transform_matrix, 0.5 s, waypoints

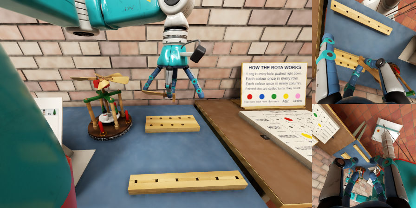R 299 -298 1256, 10 40 -91, -87 48 11, 40, tips 0 -26 123, 27 0 123, 0 27 123, -27 0 123. L 377 246 1042, -4 -3 -100, -91 -42 5, 8, tips 0 10 123, 85 0 117, 0 -12 123, -86 0 117. Base. Head 46 28. Camera 139 66 1161, 61 64 -47, 72 -70 0
right matrix: -0.482 -0.870 0.105 0.299 -0.779 0.480 0.403 -0.298 -0.401 0.112 -0.909 1.256; gripper: 0.040; thumb: 0.000 -0.026 0.123; index: 0.027 0.000 0.123; middle: 0.000 0.027 0.123; ring: -0.027 0.000 0.123
left matrix: 0.422 -0.906 -0.038 0.377 -0.906 -0.421 -0.032 0.246 0.013 0.048 -0.999 1.042; gripper: 0.008; thumb: 0.000 0.010 0.123; index: 0.085 0.000 0.117; middle: 0.000 -0.012 0.123; ring: -0.086 0.000 0.117
base: 0.000 0.000 0.000
head: 0.802 0.487

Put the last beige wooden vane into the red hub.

right matrix: -0.482 -0.870 0.106 0.299 -0.779 0.480 0.402 -0.299 -0.401 0.111 -0.909 1.256; gripper: 0.039
left matrix: 0.852 -0.521 -0.056 0.338 -0.523 -0.852 -0.023 0.355 -0.036 0.049 -0.998 1.086; gripper: 0.000; thumb: 0.000 0.006 0.121; middle: 0.000 -0.008 0.121; ring: -0.085 0.000 0.116
base: 0.000 0.000 -0.001
